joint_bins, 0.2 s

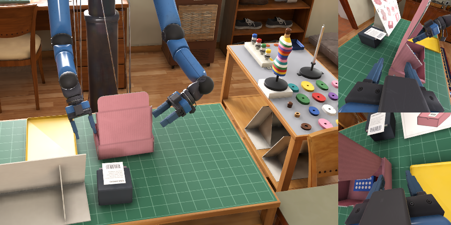R joints -2 7 87 14 -53 -6, 618 -156 84, 64 22 -74, 13 -98 -17, 60. L joints 11 37 45 61 -84 -95, 672 130 165, 21 -84 -50, -97 -23 -1, 60. Torso joints 757. Base. Camera 2059 -241 1190, -79 23 -57, 24 97 6

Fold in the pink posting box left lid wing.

128 128 128 128 128 128 163 118 133 119 129 133 127 54 128 128 128 128
